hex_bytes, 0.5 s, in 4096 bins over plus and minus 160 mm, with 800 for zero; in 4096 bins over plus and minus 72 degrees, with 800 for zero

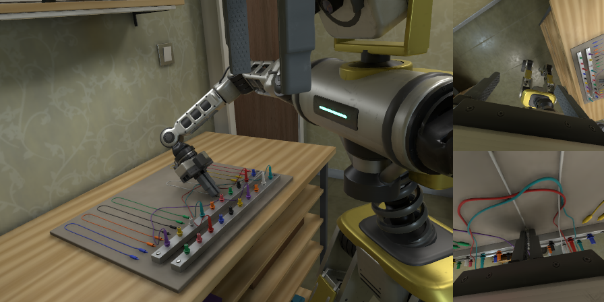R -84 484 936, 56 74 -37, 55 1 83, 6. L 27 44 308, 0 100 0, -29 0 96, 110. Base. Camera 1312, -3 36 93, 100 10 0

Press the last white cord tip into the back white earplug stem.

5877AB56F8507FA64DFFC800800800800800800000800800800
